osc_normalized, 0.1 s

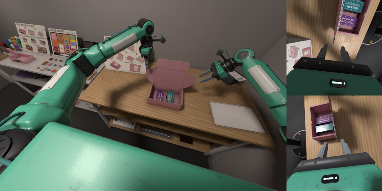R 693 -214 205, -1 62 -79, 100 1 0, 44. L 695 140 249, 0 -11 -99, -100 0 0, 45. Base. Camera 130 19 639, 60 17 -79, 27 -96 0

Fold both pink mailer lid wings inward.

[0.008, 0.041, -0.051, -0.004, 0.014, 0.000, 0.32, 0.008, -0.004, -0.068, -0.002, 0.016, -0.001, 0.32, 0.000, 0.000, 0.000]
